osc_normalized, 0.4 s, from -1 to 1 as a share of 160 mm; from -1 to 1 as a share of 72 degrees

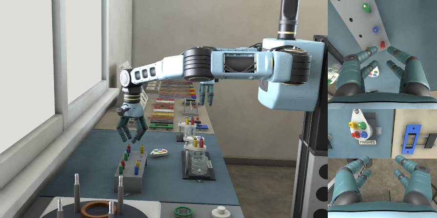R 320 -357 971, 0 0 -100, 9 -100 0, 55, tips 18 -35 131, 19 35 131, -19 36 131, -19 -35 131. L 582 83 907, -1 0 -100, 95 -31 -1, 20, tips 19 18 131, 19 -18 131, -19 -18 131, -19 18 131. Base. Camera 325 1374 1313, 11 -97 -22, -99 -12 3

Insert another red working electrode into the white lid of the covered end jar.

[-0.002, -0.001, 0.001, 0.000, 0.000, 0.000, 0.02, 0.000, 0.000, 0.000, 0.000, 0.000, 0.000, 0.000, 0.000, 0.000, 0.000, 0.000, 0.000, 0.000, -0.004, -0.059, 0.000, 0.000, 0.000, 0.65, 0.000, 0.000, 0.000, 0.000, 0.000, 0.000, 0.000, 0.000, 0.000, 0.000, 0.000, 0.000, 0.000, 0.000, 0.000]
